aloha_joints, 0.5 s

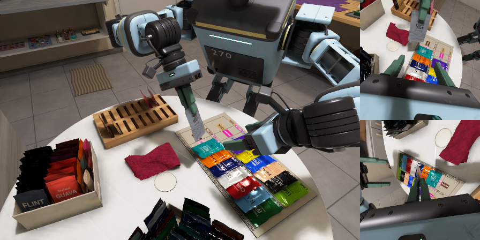R joints 127 19 -75 90 91 -72 70, 573 48 192, 17 52 -84, 8 -85 -51, 5. L joints 121 39 -67 67 123 -96 -72, 600 199 189, -22 -67 -71, -95 30 1, 76. Torso joints 254. Base. Camera 991 267 570, -64 -39 -66, -52 85 0
[2.113, 0.682, -1.175, 1.172, 2.151, -1.680, -1.265, 0.69, 2.219, 0.326, -1.303, 1.569, 1.586, -1.263, 1.216, 0.05, 0.254, 0.000, 0.000, 0.000]

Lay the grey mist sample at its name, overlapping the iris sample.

[2.114, 0.683, -1.176, 1.174, 2.150, -1.680, -1.261, 0.69, 2.135, 0.150, -1.288, 1.451, 1.465, -1.056, 1.570, 0.06, 0.254, 0.000, 0.000, 0.000]
